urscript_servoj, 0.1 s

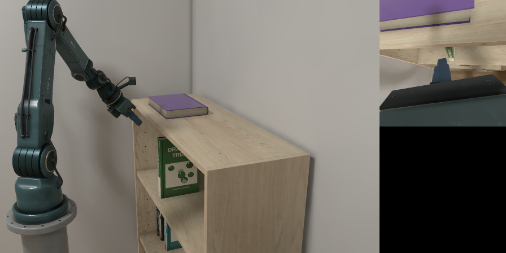R joints -58 14 124 27 8 34, 342 316 1036, 64 18 -75, 22 -97 -4, 0. Camera 25 -1016 1438, 34 89 -30, 93 -36 0
servoj([-1.0198, 0.2443, 2.1672, 0.4720, 0.1404, 0.6006])
rq_move(255)

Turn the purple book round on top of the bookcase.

servoj([-0.8946, 0.1758, 2.0052, 0.2821, 0.4115, 0.3179])
